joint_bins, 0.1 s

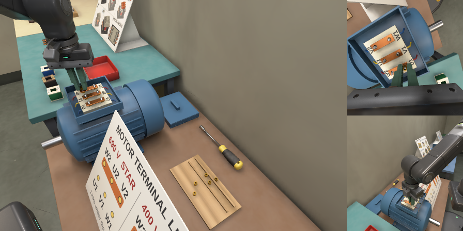R joints -43 33 91 0 56 -10, 443 271 258, 0 0 -100, -80 60 0, 9. Torso joints 496. Base. Camera 270 -278 629, 52 49 -70, 69 -72 1

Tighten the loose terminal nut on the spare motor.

128 128 128 127 129 174 0 128 128 128 128
